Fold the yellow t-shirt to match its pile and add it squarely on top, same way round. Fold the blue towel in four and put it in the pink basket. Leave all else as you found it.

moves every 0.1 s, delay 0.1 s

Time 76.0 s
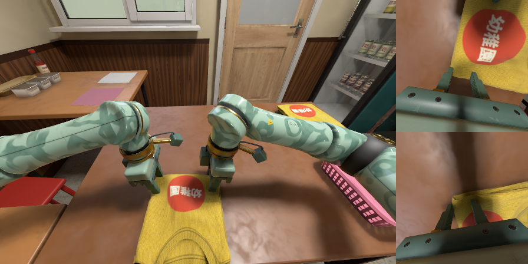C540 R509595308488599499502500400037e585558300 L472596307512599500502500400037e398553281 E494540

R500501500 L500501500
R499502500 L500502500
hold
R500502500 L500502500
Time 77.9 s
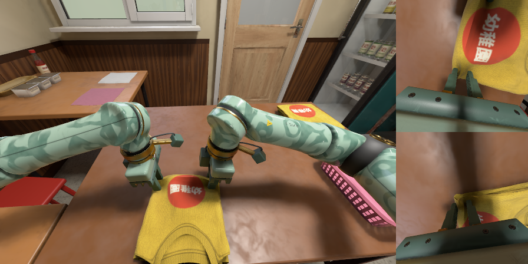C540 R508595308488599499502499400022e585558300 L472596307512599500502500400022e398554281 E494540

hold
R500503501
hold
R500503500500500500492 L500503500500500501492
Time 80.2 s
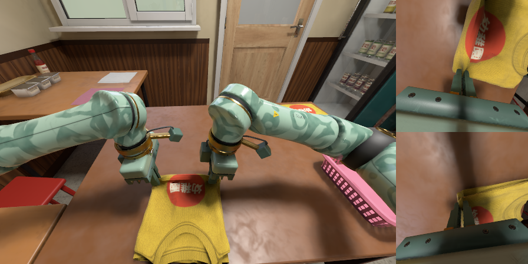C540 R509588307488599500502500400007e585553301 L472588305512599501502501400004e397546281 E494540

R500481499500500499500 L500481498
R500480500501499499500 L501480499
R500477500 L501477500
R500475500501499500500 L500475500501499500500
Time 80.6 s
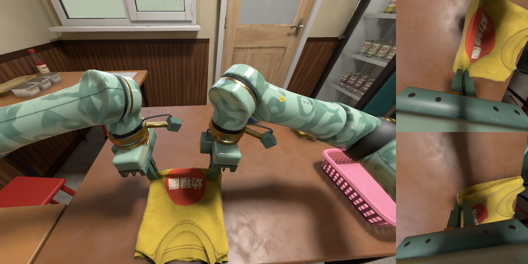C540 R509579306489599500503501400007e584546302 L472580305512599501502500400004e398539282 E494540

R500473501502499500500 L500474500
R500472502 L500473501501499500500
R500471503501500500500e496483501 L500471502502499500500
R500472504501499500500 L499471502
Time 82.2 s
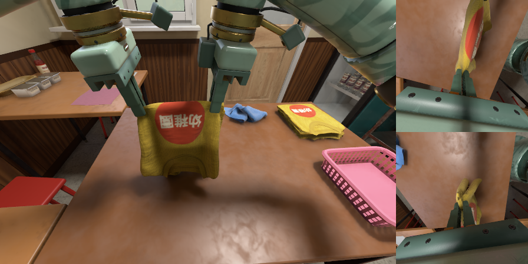C540 R507538319488599510506511401007e578516300 L471539316511599512506511401004e404512280 E494540

R499487512 L499487511502500501500
R499489511502499501500 L498489510502500501500
R499494506 L499494506
R500498502
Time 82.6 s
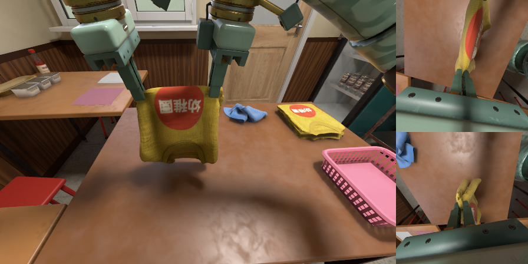C540 R507534324487598513508514401007e576513299 L470534321511598514507513401004e407510280 E494540

hold
hold
hold
hold
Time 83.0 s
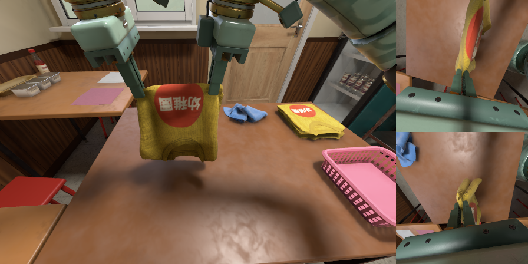C540 R507534324487598513508514401007e576513299 L470534321511598514507513401004e407510280 E494540

hold
hold
hold
hold
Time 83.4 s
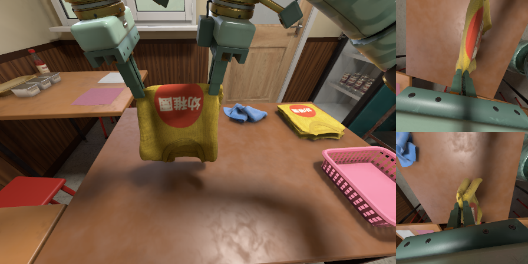C540 R507534324487598513508514401007e576513299 L470534321511598514507513401004e407510280 E494540

hold
hold
hold
hold
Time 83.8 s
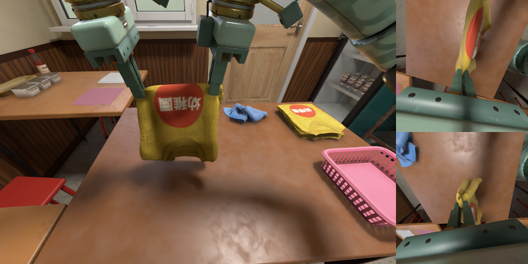C540 R507534324487598513508514401007e576513299 L470534321511598514507513401004e407510280 E494540

hold
hold
hold
hold
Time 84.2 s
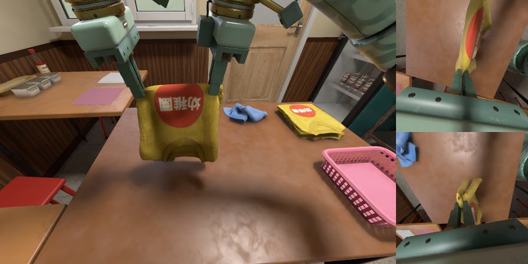C540 R507534324487598513508514401007e576513299 L470534321511598514507513401004e407510280 E494540

hold
B500499500
B502491500
B505479500
R503500500500500500500 B507466500
B509456499
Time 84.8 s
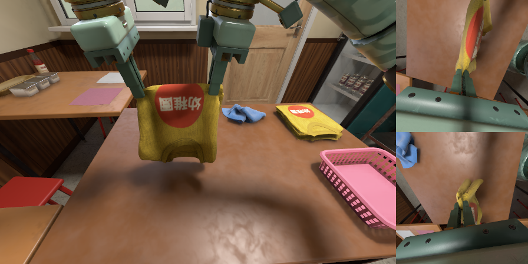C540 R507534324487598513508514401007e579513300 L470534321511598514507513401004e410510281 E494540

B511447500
B512442500
B512440500
B513440500
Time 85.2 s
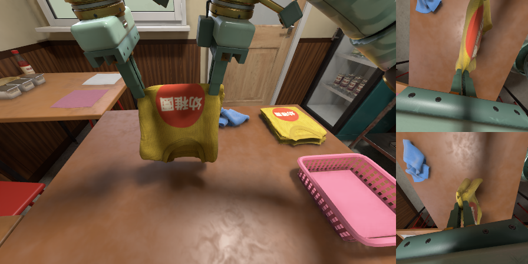C540 R507534324487598513508514401007e579512300 L470534321510598514507513401004e410510281 E494540

B512443500
B510450500
B509458499
B507470500
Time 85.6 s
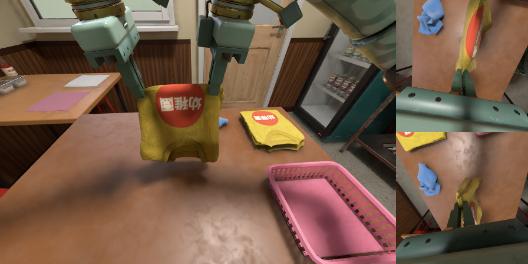C540 R507534324487598513508514401007e578512299 L470534321510599514507513401004e408510280 E494540

B504483500
B501492500
L498499498501500499500 B500491500
B499482500
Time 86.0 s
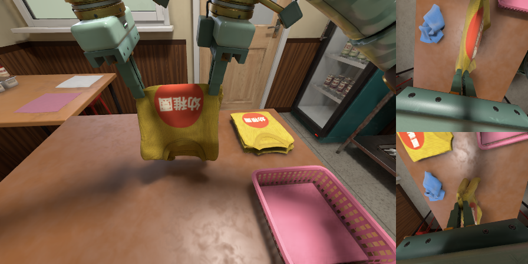C540 R507534324487598513508514401007e577512299 L470534321511598514507513401004e408510280 E494540

B500470500
B500459500
B500450500
B500443500
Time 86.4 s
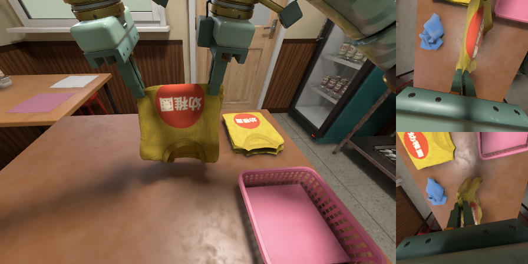C540 R507534324487598513508514401007e580512299 L470535321511598515507514401004e410511280 E494540

B500439500
R500499499 B500436500
B500436500
B500437500
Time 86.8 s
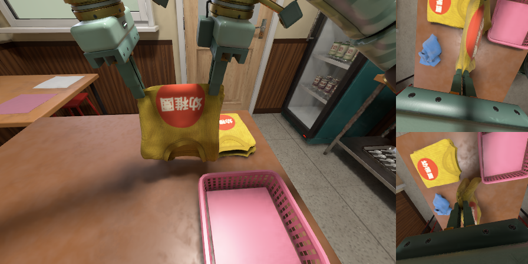C540 R507534324487598513508514401007e579512299 L470535321511598514507514401004e410511280 E494540

B500440501
B500446500
B500454500
B500463500
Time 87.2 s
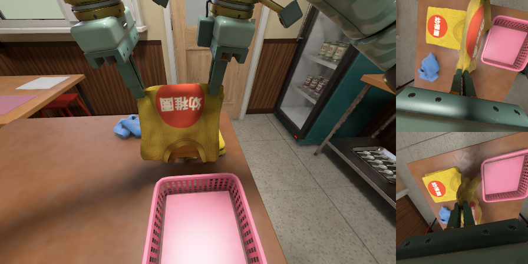C540 R507534324487598513508514401007e578512299 L470534321511598514507514401004e408510280 E494540

B500473500
B500485500
hold
hold
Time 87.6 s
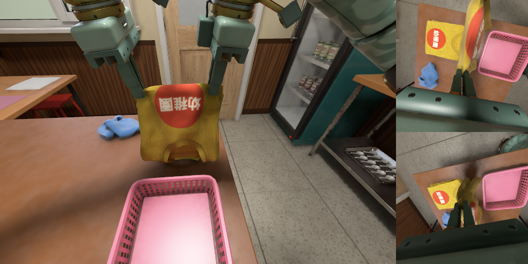C540 R507534324487598513508514401007e575512299 L470534321511598514507514401004e406510280 E494540

hold
hold
hold
hold
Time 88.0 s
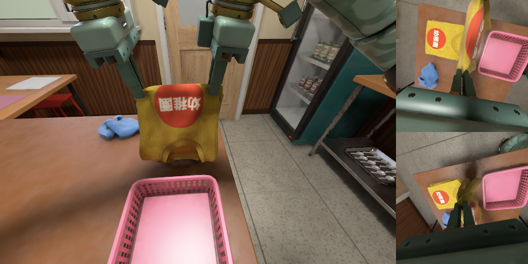C540 R507534324487598513508514401007e576512299 L470535321511598514507514401004e406511280 E494540

hold
hold
hold
hold
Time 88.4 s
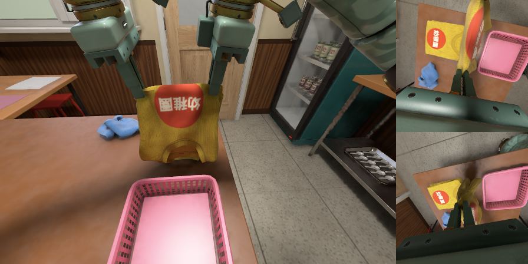C540 R507534324487598513508514401007e576512299 L470535321511598514507514401004e407511280 E494540

hold
hold
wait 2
R499501502 L499501503
R499503506 L498503506
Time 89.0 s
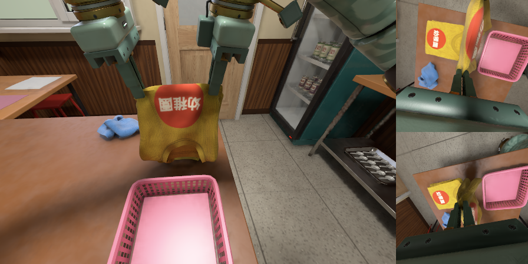C540 R507534324487598513508514401007e576513299 L470535321511598515507514401004e407511280 E494540

R499505508 L498505508
R498505509 L499505509
R498505510 L499505510501499500500
R498505510 L498505510
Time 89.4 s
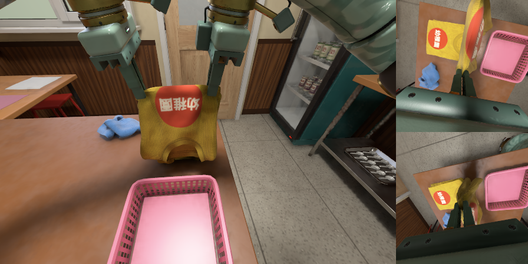C540 R506536328487598513508514401007e574514300 L470537325511598514507514401004e407513281 E494540

R499505511 L498505511
R499505511 L498505511
R499505511500500501500 L499505512
R499505511 L499505512
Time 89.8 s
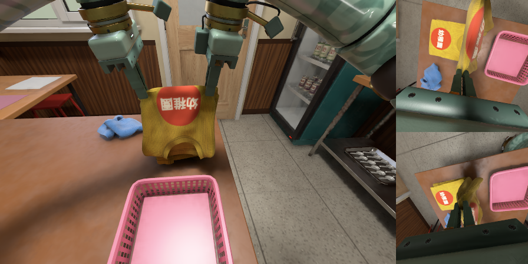C540 R505539333487598513508514401007e573515300 L469540330511598515508514401004e409516283 E494540

R499505512 L499504512
R498505513 L499504513
R498506513 L499506513
R499507513 L498507513
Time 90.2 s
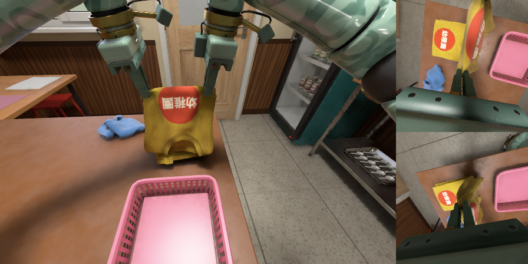C540 R505541339487598513508514401007e571517301 L468542336511598514508514401004e412518285 E494540

R499508514501500500500 L498508514501500500500
R498509514 L499508515502500500500
R498510514502499500500 L499509515
R499510514 L499509514
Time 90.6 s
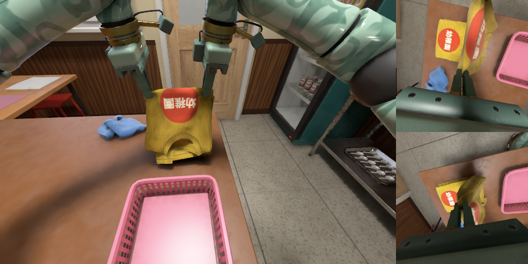C540 R504545346487598513508514401007e568519302 L468546342511598515508515401004e414522287 E494540

R499509513 L499509513501500500500
R499509512501500500500 L499509513502500500500
R499509512 L498509512
R499509511 L499508511
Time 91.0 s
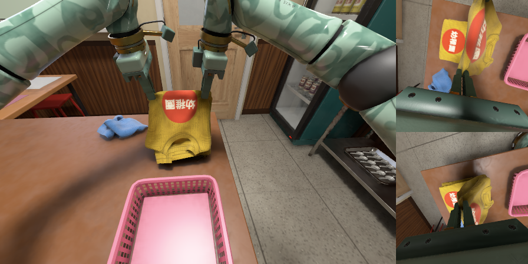C540 R504550352487598515508516402007e566521303 L467551349511598516508516402004e417526289 E494540

R499509510501500500500 L499508510501500500500
R499508509502500500500 L499508509
R499507509 L499507509502500500500
R499506507 L499506508
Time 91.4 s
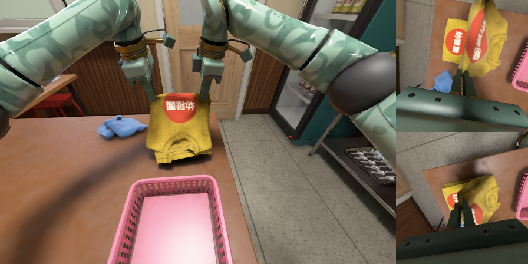C540 R503554356487598516508517402007e563523304 L466555353511598517508516402004e419528290 E494540

R500503503
R500500500 L500500500
R500499499
hold
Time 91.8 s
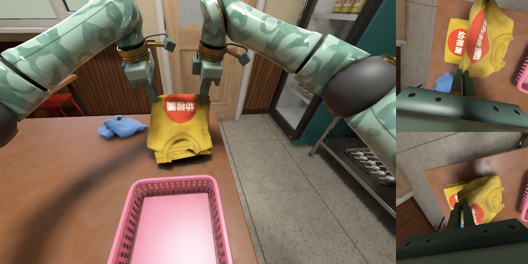C540 R503555358487598516508517402007e563524304 L466557355511598518508517402004e420529290 E494540

hold
hold
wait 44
R499502503 L500502503
R499506507501500501500 L499506507501499501500
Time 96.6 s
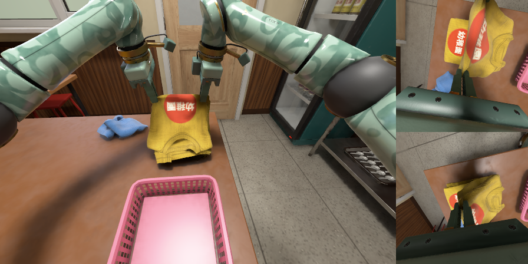C540 R503556358487598516508517402007e562524304 L466557355511598518508517402004e420529290 E494540

R499509509 L498508509
R499509509501500500500 L499508509501500500500
R498508509 L499509510502500500500
R498509510502500500500 L498510510
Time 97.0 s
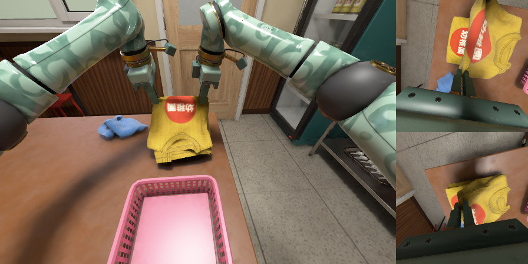C540 R502560362486598517508518402007e560526304 L466561359510598519508518402004e423532291 E494540

R498511511 L499510511502500500500
R498512511 L499511511502500500500
R499512511502500501500 L499511511502500500500
R499513510 L499512511502500500500
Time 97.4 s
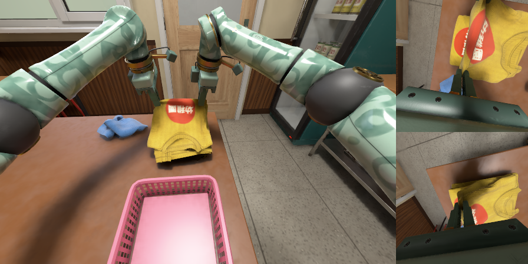C540 R502565367486597519508520402007e557529305 L465566364510597521508520402004e425535292 E494540

R499513511502501500500 L499513511503500501500
R498513511503500500500 L498513511503500501500
R499513510503500500500 L498512511503500500500
R500513510503500500500 L499512510503500500500
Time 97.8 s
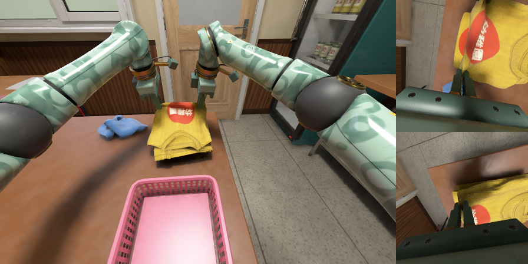C540 R501571372485597522508523403007e554533305 L465572369510597523508523403004e428538293 E494540

R499512509503500500500 L499512509503500500500
R499511508 L500511508503500500500
R499510507502500501500e495511500 L500511508
R499510506503500501500 L499510507502500500500
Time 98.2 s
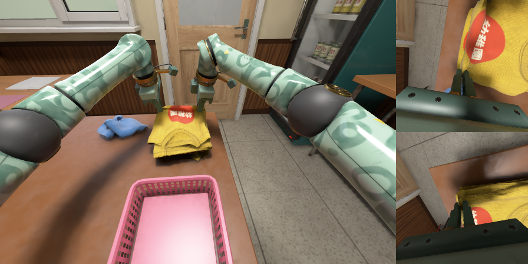C540 R501577376486596524508526404007e551537305 L464578373510596527508526404004e430540293 E494540

R500510505 L499509505
R499508504502500500500 L499508504502500500500
R499507503 L500507504502500500500
R500506503502500500500 L500505503502500501500
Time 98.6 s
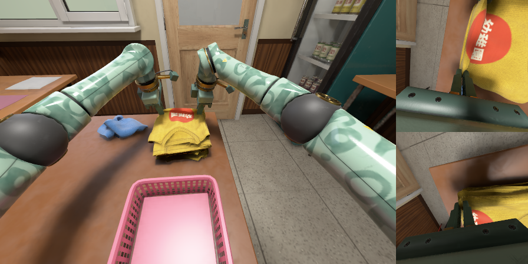C540 R500581379485595527507528404007e550540305 L464583375510595529508528404004e431542293 E494540

L500502501
L500500500
hold
hold
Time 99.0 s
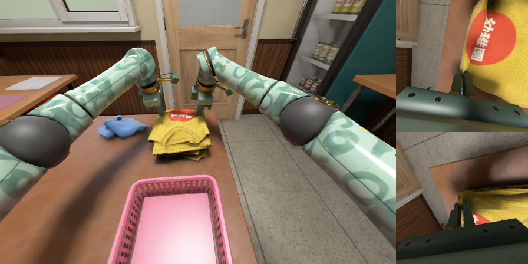C540 R500583380485595528507530405007e550540305 L464584376509595530508529405004e431543293 E494540

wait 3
R500499500499500500509 L500499500501500499512
R500499500499500499520 L500498500501500499523
R499497500 L500497500
R500496501501500500511 L500495501500500500511
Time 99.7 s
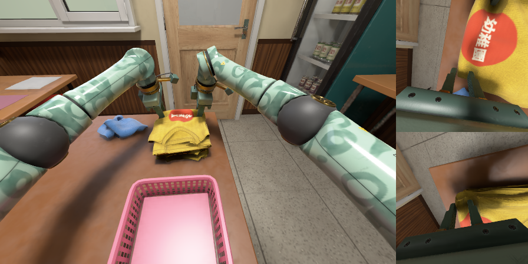C540 R500582380486595527508529404027e548539305 L464583376510595530508530405027e431543293 E494540

R500494501 L500494502501500500500
R500493502502500500508 L500493501502500500508
R499490501503500500500 L499490501502500500500
R500488500502500500503 L500488500502500500503
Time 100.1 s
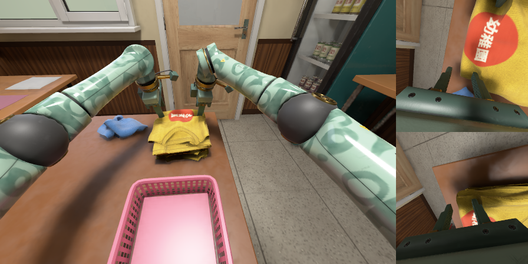C540 R500579381486594530508531405046e549538305 L464581377510594532508531405047e431541293 E494540

R501485499502500500500 L501486498503500500500
R500483497502500500500 L500483497
R501481495 L500481495501500500500
R501482494 L502481493
